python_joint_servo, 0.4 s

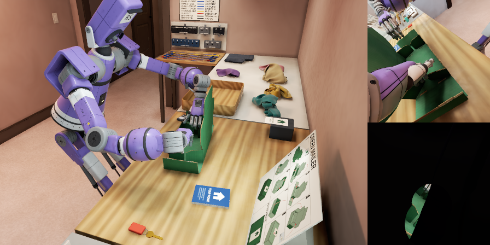R joints 71 30 -18 67 98 -97 -79, 535 -167 107, -1 42 -91, -8 90 42, 20, tips 15 29 125, 21 64 126, 4 64 125, -13 65 122. L joints 85 42 -61 94 82 -79 -42, 500 145 61, 0 23 -97, -8 97 23, 0, tips 64 -96 80, 23 -80 105, 5 -84 111, -13 -79 106. Torso joints 412. Base. Camera 843 -1032 701, -29 84 -46, 94 33 -1
right.servo_j([1.233, 0.521, -0.315, 1.171, 1.706, -1.697, -1.379])
right.gripper.move(0.020)
right.move_thumb(0.015, 0.029, 0.125)
right.move_index(0.021, 0.064, 0.126)
right.move_middle(0.004, 0.064, 0.125)
right.move_ring(-0.013, 0.065, 0.122)
left.servo_j([1.481, 0.739, -1.066, 1.644, 1.427, -1.371, -0.734])
left.gripper.move(0.000)
left.move_thumb(0.064, -0.096, 0.080)
left.move_index(0.023, -0.080, 0.105)
left.move_middle(0.005, -0.084, 0.111)
left.move_ring(-0.013, -0.079, 0.106)
torso.move(0.412)
base.move(0.000, 0.000, 0.000)

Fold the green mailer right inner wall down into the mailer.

right.servo_j([1.273, 0.609, -0.396, 1.208, 1.566, -1.743, -1.374])
right.move_thumb(0.015, 0.030, 0.125)
right.move_index(0.021, 0.063, 0.126)
right.move_middle(0.004, 0.065, 0.125)
right.move_ring(-0.013, 0.064, 0.122)
left.servo_j([1.481, 0.728, -1.084, 1.623, 1.409, -1.384, -0.730])
left.move_index(0.023, -0.082, 0.106)
left.move_ring(-0.014, -0.078, 0.106)
